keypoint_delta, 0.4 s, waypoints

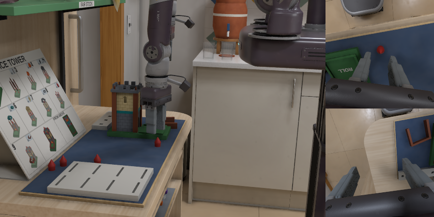R 16 258 1734, 0 100 0, -15 0 -99, 94. L -11 402 1357, 0 100 0, -51 0 -86, 39. Base. Camera 467, 1 25 97, 100 -2 0

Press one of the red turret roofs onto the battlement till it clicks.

R500500500500500501500500501 L501539499498500501498500502 B500500500
